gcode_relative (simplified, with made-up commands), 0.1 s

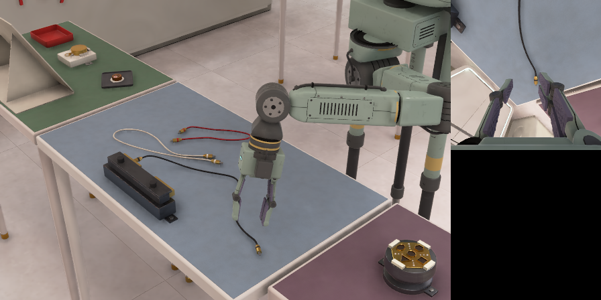R 735 139 79, 28 7 -96, -82 53 -20, 49. Base. Camera 1411 983 938, -49 -68 -54, -80 60 -2

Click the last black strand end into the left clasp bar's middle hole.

G91 G1 X0.4 Y5.8 Z-3.9 A-1.4 B4.3 C0.7 S48.7
